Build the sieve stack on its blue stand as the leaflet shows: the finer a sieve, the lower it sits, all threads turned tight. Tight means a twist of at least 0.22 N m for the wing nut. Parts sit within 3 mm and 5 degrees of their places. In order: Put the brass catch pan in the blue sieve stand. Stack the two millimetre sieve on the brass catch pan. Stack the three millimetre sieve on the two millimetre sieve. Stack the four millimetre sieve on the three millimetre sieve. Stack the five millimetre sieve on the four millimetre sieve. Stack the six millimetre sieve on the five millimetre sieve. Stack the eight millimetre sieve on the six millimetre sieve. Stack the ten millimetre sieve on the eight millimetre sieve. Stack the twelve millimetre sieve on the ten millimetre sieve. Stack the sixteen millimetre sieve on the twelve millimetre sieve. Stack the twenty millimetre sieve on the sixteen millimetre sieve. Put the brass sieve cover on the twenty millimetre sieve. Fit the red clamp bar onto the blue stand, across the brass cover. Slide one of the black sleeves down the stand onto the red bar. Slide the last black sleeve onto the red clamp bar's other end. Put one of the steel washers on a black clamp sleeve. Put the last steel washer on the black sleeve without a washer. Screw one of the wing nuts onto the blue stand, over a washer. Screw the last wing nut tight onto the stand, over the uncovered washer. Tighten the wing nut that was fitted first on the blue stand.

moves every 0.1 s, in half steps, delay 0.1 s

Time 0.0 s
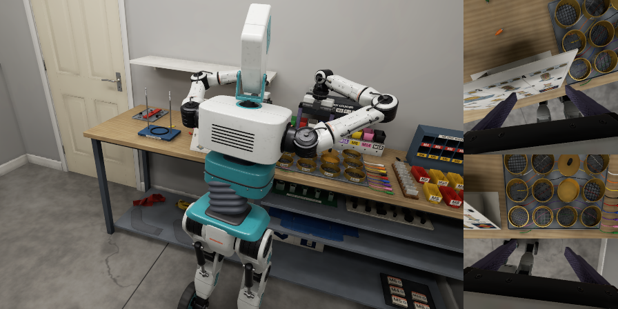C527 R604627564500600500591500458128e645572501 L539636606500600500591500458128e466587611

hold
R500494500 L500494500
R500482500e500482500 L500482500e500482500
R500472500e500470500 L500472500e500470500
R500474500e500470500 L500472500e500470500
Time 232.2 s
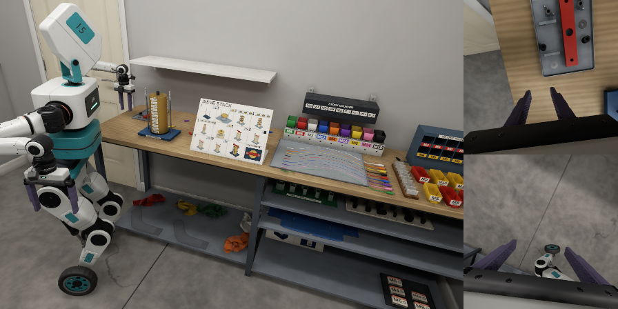C527 R351679459500600500400500499128e276618462 L334670711499600500595500470050e260594704

L592528542
L580518560
L569510572501498497500
L562504579
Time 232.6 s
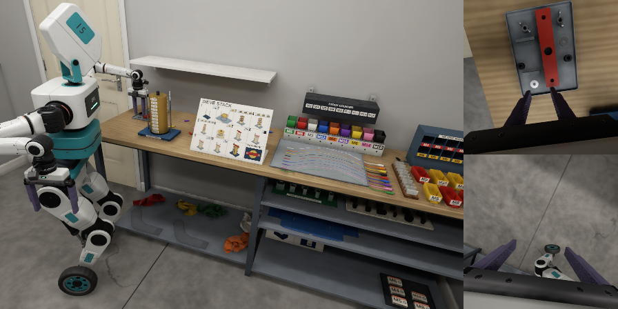C527 R351679459500600500400500499128e276618462 L356677721499600500596500471050e283604718

L554500582
L542498571
L530498557
L515498533
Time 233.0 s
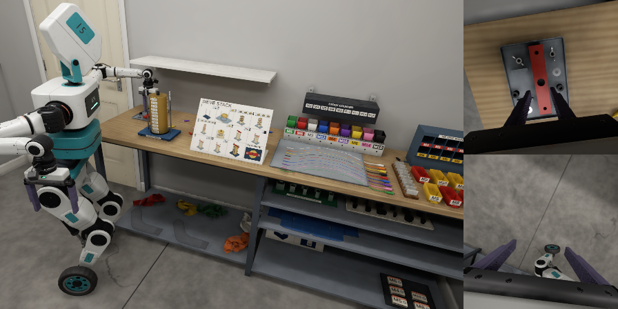C527 R351679459500600500400500499128e276618462 L366678735500600499596500472050e292610721

L504496514
hold
hold
L500512500
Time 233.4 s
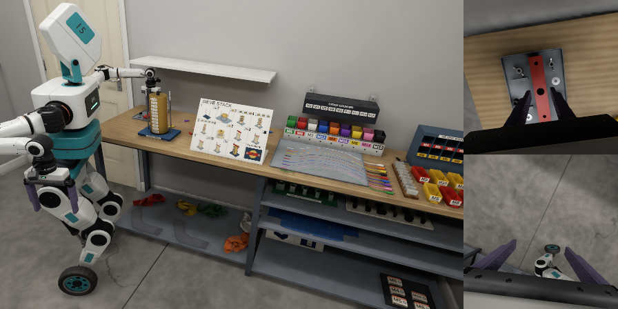C527 R351679459500600500400500499128e276618462 L368677739500600500596500472050e294612722

L499522498
L499522498500498500500
L498516501
L500510500
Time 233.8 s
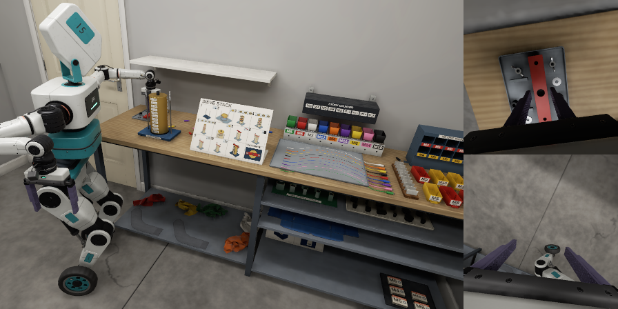C527 R351679459500600500400500499128e276618462 L368681739500600500596500472050e294612722

hold
hold
L500500500500500500472
hold
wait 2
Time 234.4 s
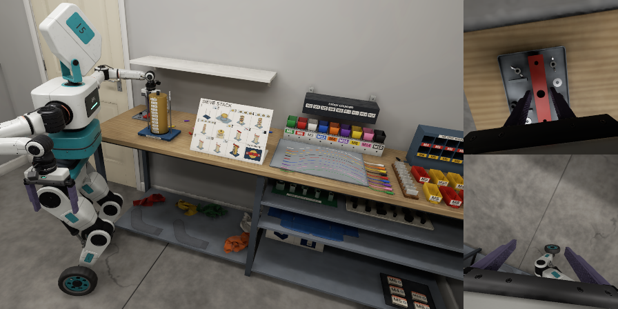C527 R351679459500600500400500499128e276618462 L368682739500600500596500473050e294612722

hold
hold
L500498500
L500490500
L500482500
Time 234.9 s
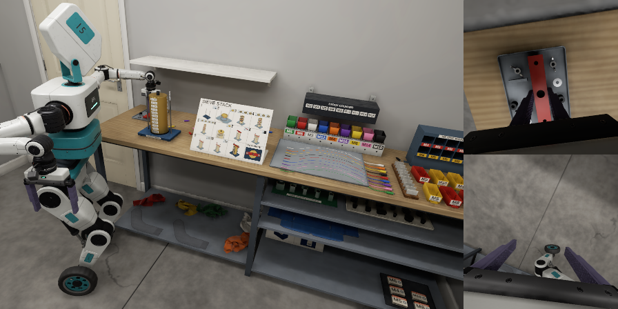C527 R351679459500600500400500499128e276618462 L368682739500600500596500473036e294612722

L500478500
L500478500
L500486500
L500494500
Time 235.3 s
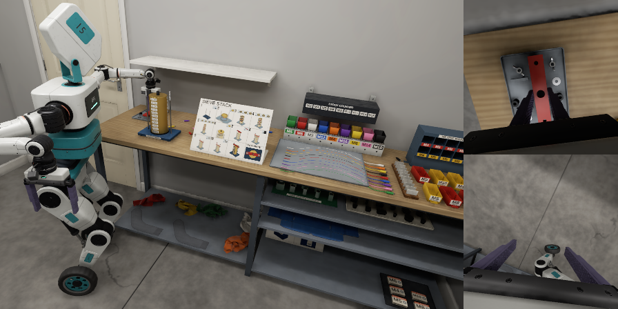C527 R351679459500600500400500499128e276618462 L367678739500600500596500473036e294612722

hold
hold
L498498475
L494496447500498500500
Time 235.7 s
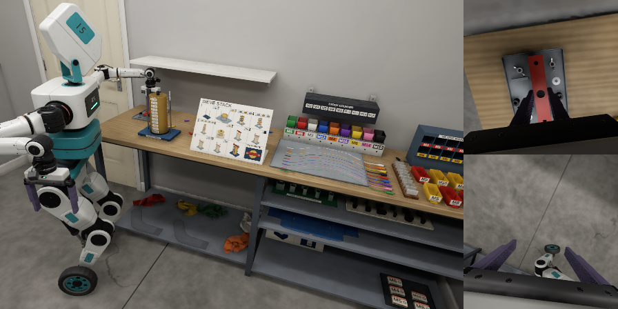C527 R351679459500600500400500499128e276618462 L367677737500600500596500473036e293611722

L490494423500494500500
L488490405498492501500
L487488396498492501500
L487484393498492501500
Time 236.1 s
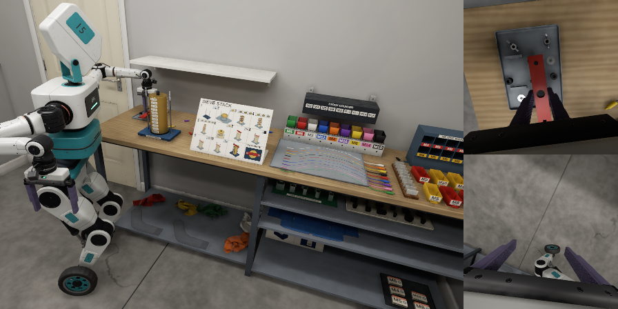C527 R351679459500600500400500499128e276618462 L365676721500600501597500477036e290609721

L490476394498490501500
L493470399498486501500
L496464414497476499500
L499458429497466499500
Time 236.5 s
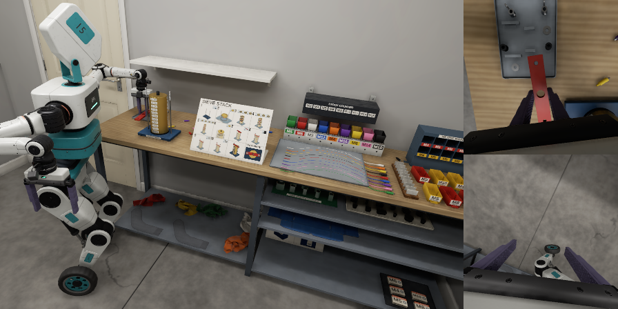C527 R351679459500600500400500499128e276618462 L363669697500600501599500490036e293610721

L507450452498462501500
L512444475500464500500
L514440496500464500500
L514440507500464500500e543514503
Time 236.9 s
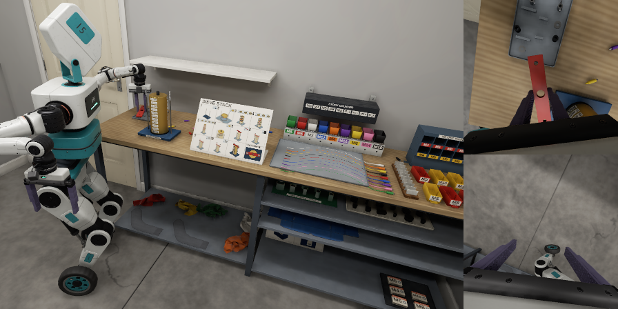C527 R351679459500600500400500499128e276618462 L365659690500600500599500514036e300615723

Re499496498 L514452510500472500500e532502501
Re499498498 L510466508500482500500e519494500
L508474504500488500500
L507476503500488500500
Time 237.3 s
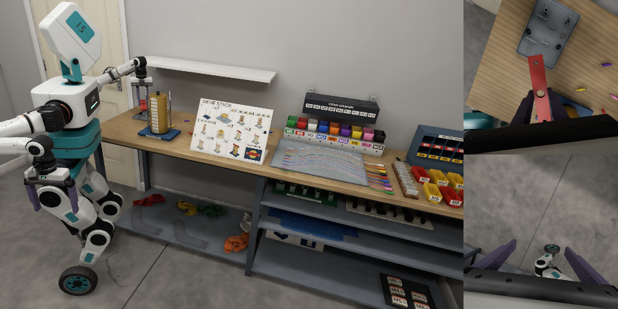C527 R351679459500600500400500499128e276617463 L367649692500600500594500533036e308616723

L507476503500488500500
L508472504500488500500
L507470503500488500500e505474497
L508468504500486500500e502468496
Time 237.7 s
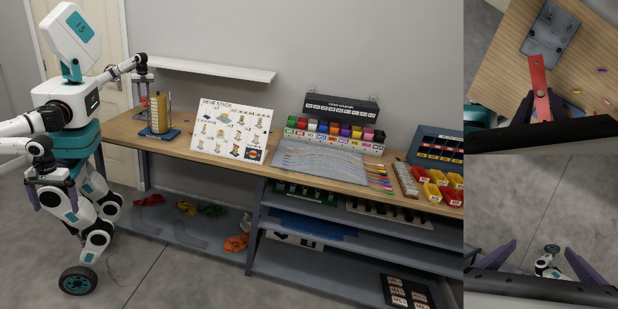C527 R351679459500600500400500499128e276617463 L369644693500600500591500541036e309612723

L507468503500486500500e495462496
L507468503501488497500e497464495
L508464504502486499500e501464494
L511446505500482500500e505448489
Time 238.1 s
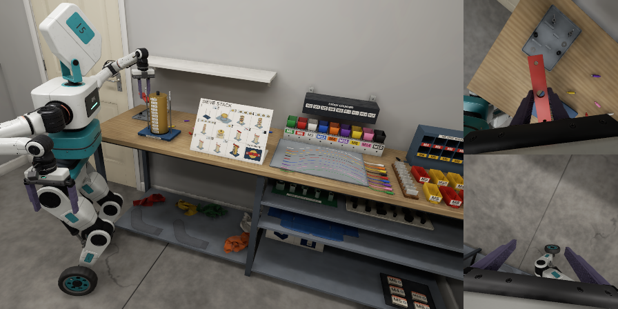C527 R351679459500600500400500499128e276618462 L370638693500600500587500550036e309605722

L515426504500476500500e508428483
L517410501502472499500e510416475
L521402496502470499500e513406465
L528406481502466499500e520408458
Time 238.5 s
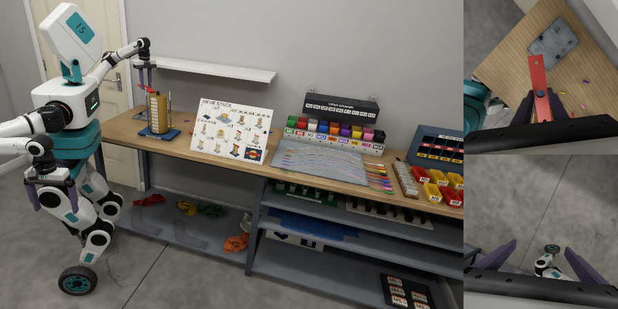C527 R351679459500600500400500499128e276618462 L373621694500600500576500565036e311590718

L540420455502464499500e534418454
L547444433500466500500e543430450
L548470420500468500500e545444451
L546490417499470498500e542456455
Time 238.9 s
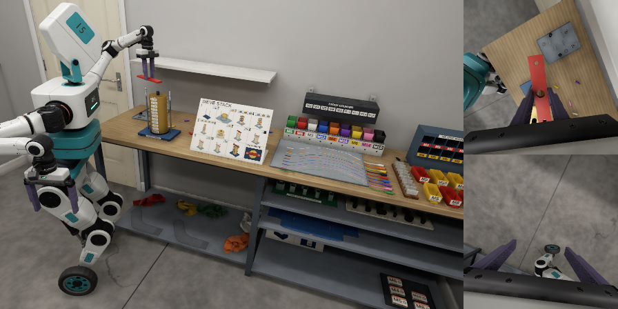C527 R351679459500600500400500499128e276618462 L382606683499600500556500583036e318572708

L545502415499472498500e541462456
L545512415499474498500e541468456
L543518416499478498500e542474455
L537520422499480498500e539480457
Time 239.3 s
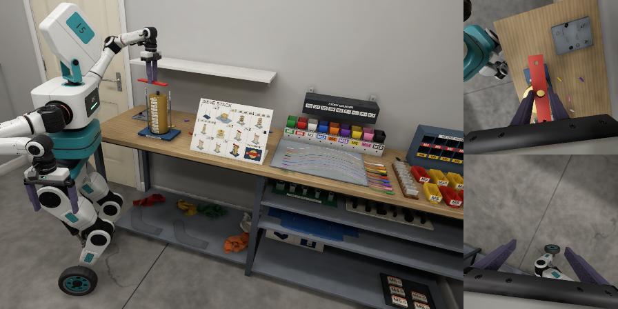C527 R351679459500600500400500499128e276618462 L392607664500600501537500593036e327563698

L530518437499484498500e533484464
L522514457499490498500
L508506480
hold
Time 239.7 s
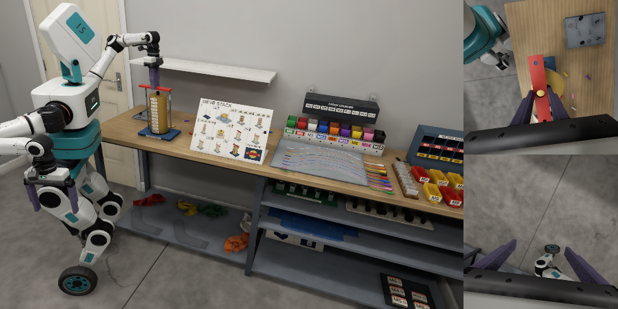C527 R351679459500600500400500499128e276618462 L398611652500600500528500596036e334560690

L498498501
hold
L502500506
L505500516
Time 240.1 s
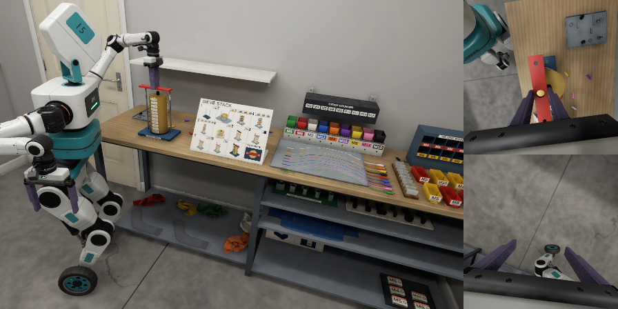C527 R351679459500600500400500499128e276618462 L398611652500600500528500596036e334560690

L507502524
L507502524
L506502520
L504502514
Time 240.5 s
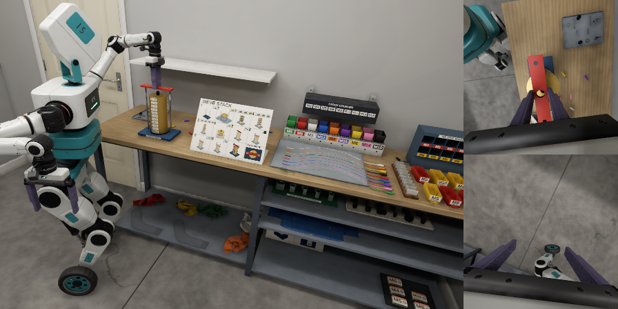C527 R351679459500600500400500499128e276618462 L399612658500600500528500596036e334561692

L503504508
L502506503
L500508500
L500510500
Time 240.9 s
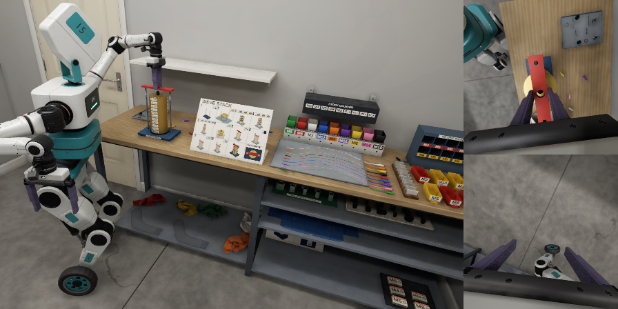C527 R351679459500600500400500499128e276618462 L400613659500600500528500596036e334562692

L500508500
hold
hold
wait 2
L500510500
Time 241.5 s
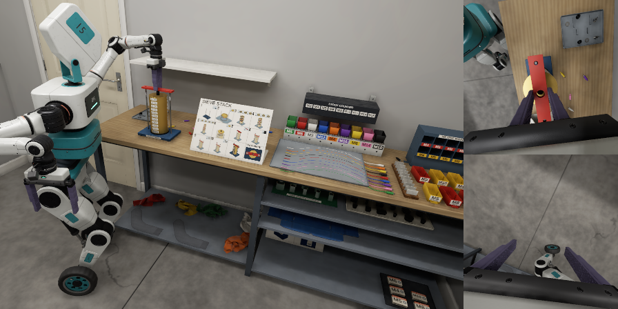C527 R351679459500600500400500499128e276618462 L400614659500600500528500596036e334562693

L500522500
L498528501
L500526500
L500520500e508514512
